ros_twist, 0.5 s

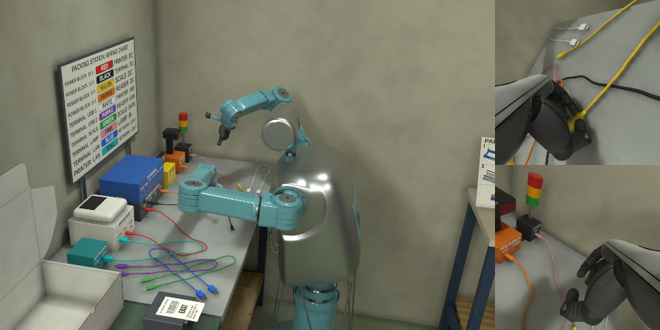R 480 -329 198, 26 0 -97, 0 -100 0, 13, tips 18 27 106, 18 67 108, 7 43 74. L 460 -135 -3, 17 -3 -99, 17 98 0, 1, tips 18 -34 106, 19 -57 107, 6 -43 72. Base. Camera -11 1639 974, 17 -90 -40, -98 -20 4

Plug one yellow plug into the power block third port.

right_twist: {linear: {x: 0.000, y: 0.000, z: 0.000}, angular: {x: 0.00, y: 0.00, z: 0.00}}
right_gripper: {position: 0.013}
right_thumb: {thumb_x: 0.000, thumb_y: 0.000, thumb_z: 0.000}
right_index: {index_x: 0.000, index_y: 0.000, index_z: 0.000}
right_middle: {middle_x: 0.000, middle_y: 0.000, middle_z: 0.000}
left_twist: {linear: {x: -0.001, y: 0.000, z: 0.039}, angular: {x: 0.00, y: 0.00, z: 0.00}}
left_gripper: {position: 0.000}
left_thumb: {thumb_x: 0.000, thumb_y: -0.005, thumb_z: -0.001}
left_index: {index_x: 0.000, index_y: 0.005, index_z: -0.001}
left_middle: {middle_x: 0.000, middle_y: 0.000, middle_z: -0.009}
cmd_vel: {linear: {x: 0.000, y: 0.000}, angular: {z: 0.000}}
